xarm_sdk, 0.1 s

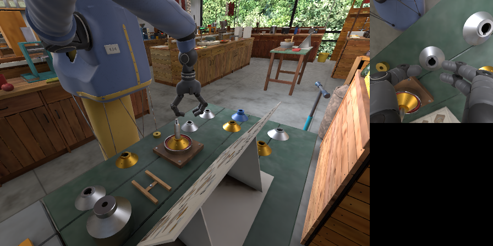R 562 19 72, -1 0 -100, 66 76 0, 40, tips 0 -32 159, 15 30 160, -15 30 160. Base. Camera 977 -547 452, -53 67 -52, 80 60 -3
arm.set_servo_cartesian([562.2, 19.3, 71.6, -179.8, -0.3, 139.0])
arm.set_gripper_position(224)
arm.move_thumb(0.0, -32.3, 158.6)
arm.move_index(15.2, 30.3, 160.0)
arm.move_middle(-15.2, 30.3, 160.1)
base.move(0.0, 0.0, 0.0)

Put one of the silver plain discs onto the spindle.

arm.set_servo_cartesian([562.5, 19.7, 70.5, -179.8, -0.3, 139.1])
arm.set_gripper_position(226)
arm.move_thumb(0.0, -32.2, 158.7)
arm.move_index(15.2, 30.1, 159.9)
arm.move_middle(-15.2, 30.4, 160.1)
